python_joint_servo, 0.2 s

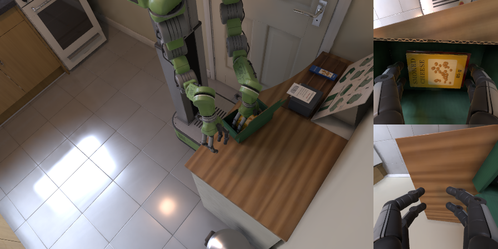R joints 28 -19 50 101 56 -142 -60, 440 -391 933, 33 -17 -93, 7 98 -16, 42, tips 18 -29 146, 18 29 147, -18 29 147, -18 -29 147. L joints -44 17 33 56 132 132 73, 444 -158 826, 0 -1 -100, 23 97 -1, 126, tips 18 75 147, 18 -73 147, -18 -73 147, -18 73 146. Torso joints 690. Base. Camera 773 -762 1962, -42 31 -85, 75 64 -14
right.servo_j([0.494, -0.336, 0.876, 1.759, 0.969, -2.476, -1.056])
right.gripper.move(0.042)
right.move_thumb(0.018, -0.029, 0.146)
right.move_index(0.018, 0.029, 0.147)
right.move_middle(-0.018, 0.029, 0.147)
right.move_ring(-0.018, -0.029, 0.147)
left.servo_j([-0.771, 0.297, 0.567, 0.969, 2.310, 2.297, 1.269])
left.gripper.move(0.126)
left.move_thumb(0.018, 0.075, 0.147)
left.move_index(0.018, -0.073, 0.147)
left.move_middle(-0.018, -0.073, 0.147)
left.move_ring(-0.018, 0.073, 0.146)
torso.move(0.690)
base.move(0.000, 0.000, 0.000)

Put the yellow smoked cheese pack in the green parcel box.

right.move_middle(-0.018, 0.029, 0.146)
left.servo_j([-0.770, 0.296, 0.576, 0.970, 2.303, 2.308, 1.262])
left.move_thumb(0.019, 0.075, 0.147)
left.move_middle(-0.018, -0.074, 0.147)
left.move_ring(-0.018, 0.074, 0.146)
